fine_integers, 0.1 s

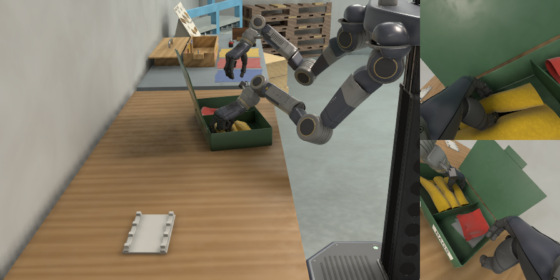R 531 -376 1003, 5 4 -100, 79 61 7, 39, tips 15 20 124, 23 74 125, 6 74 125, -10 40 66, -21 39 59. L 597 -58 864, 24 -5 -97, -90 -38 -20, 27, tips 14 -26 125, 24 -68 126, 7 -68 126, -10 -40 65, -21 -39 59. Base. Camera 521 1646 1542, 6 -92 -38, -100 -5 -4
53150,-37586,100291,13693,27924,911,3948,1464,1977,12439,2332,7432,12514,640,7418,12492,-971,3971,6605,-2089,3875,5925,59674,-5850,86366,-25068,17000,-3492,2703,1410,-2608,12492,2368,-6781,12569,657,-6840,12629,-1000,-3995,6475,-2121,-3869,5904,0,0,0

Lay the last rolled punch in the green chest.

53139,-37611,100283,13693,27924,911,3939,1473,1963,12440,2330,7436,12512,638,7422,12488,-976,3975,6603,-2063,3865,5920,59591,-5886,86354,-25065,17003,-3482,2427,1592,-2712,12446,2337,-6607,12521,646,-6737,12548,-1002,-4065,6593,-2084,-3861,5940,-4,7,0
